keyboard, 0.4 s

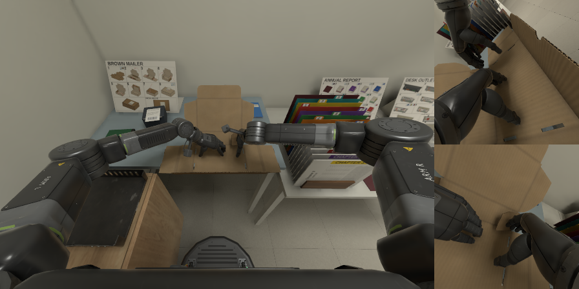R 101 531 448, -16 99 0, 16 3 99, 83, tips 15 -2 125, 20 95 125, 4 96 126, -13 96 122, -28 96 107. L -28 571 433, 0 99 12, -100 1 -9, 96, tips 14 8 124, 21 -101 126, 2 -104 125, -13 -104 122, -28 -102 103. Base. Head 0 49. Camera 586, 0 75 66, 100 0 0

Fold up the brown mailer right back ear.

R> a15 f13 w9 L> a1
